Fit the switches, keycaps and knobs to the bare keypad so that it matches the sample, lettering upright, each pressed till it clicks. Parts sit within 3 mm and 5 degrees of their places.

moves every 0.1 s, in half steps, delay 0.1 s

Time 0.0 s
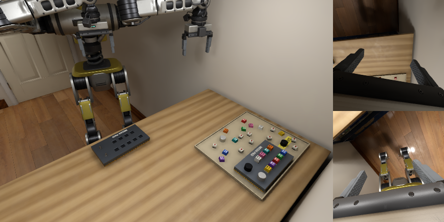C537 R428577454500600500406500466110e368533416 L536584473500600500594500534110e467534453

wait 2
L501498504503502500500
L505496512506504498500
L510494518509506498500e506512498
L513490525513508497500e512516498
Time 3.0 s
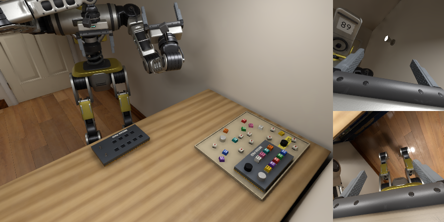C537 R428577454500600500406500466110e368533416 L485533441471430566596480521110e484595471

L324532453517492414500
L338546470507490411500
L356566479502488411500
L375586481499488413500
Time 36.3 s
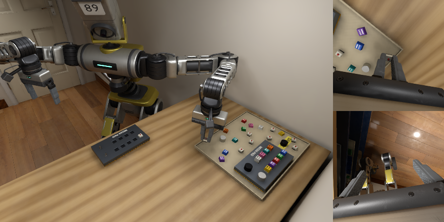C537 R377612415500600500405500532110e318576452 L532632380501600500412501547015e566585443

L371500513501522502500
L369500514501522502500
L371500513501522502500
L371500513501522502500
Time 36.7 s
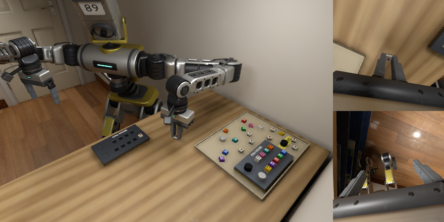C537 R377612415500600500405500532110e318576452 L504632383501600500421500561015e563586422

L370500511501522502500
Re502500499 L372500512498522501500e422506370
L391500512498518501500e423500393
L415500507500514503500e431500422
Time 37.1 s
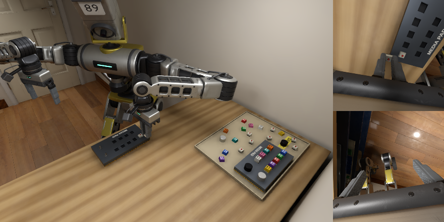C537 R377612415500600500405500532110e318576452 L474632386501600500433501574015e547588394

L450504505501508502500
L480506501
L494506499
hold
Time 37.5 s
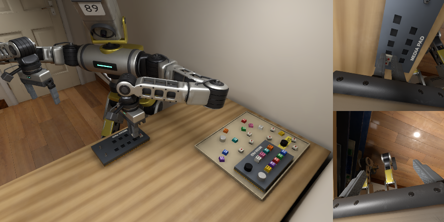C537 R377612415500600500405500532110e318576452 L469633386500600500434500575015e541588388

L500502500
hold
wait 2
L500508500500502500500
L503516500
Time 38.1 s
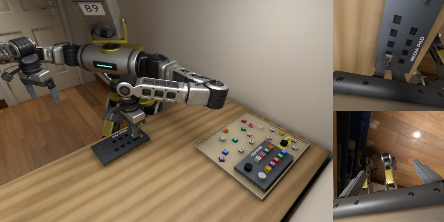C537 R377612415500600500405500532110e318576452 L470634386500600500435500576015e541589388

L503518500
L501518502
L500514500
L500510500
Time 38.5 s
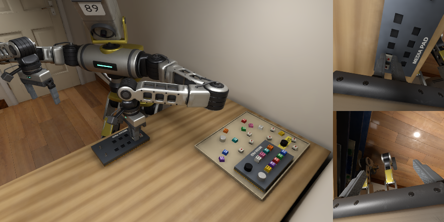C537 R377612415500600500405500532110e318576452 L470638386500600500435500576015e541590389

L500510500
L500512500
L500518500
L500522500
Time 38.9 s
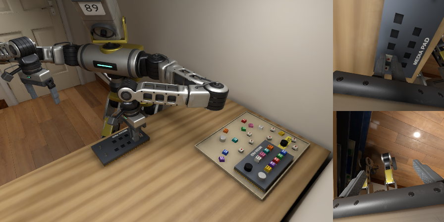C537 R377612416500600500405500532110e318576452 L470638386500600500435500576015e542591389

hold
hold
hold
L500510500
L500502500500500500510
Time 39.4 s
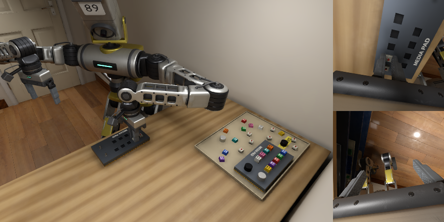C537 R377612416500600500405500532110e318576452 L470639386500600500435500576015e542591389

L500500500500500500507
hold
hold
hold
L500498500
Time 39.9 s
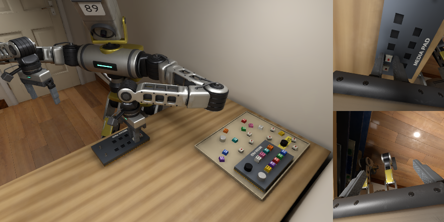C537 R377612415500600500405500532110e318576452 L470639386500600500435500576022e541591389

L500496500
L506484501
L517472499
L548476492500502500500
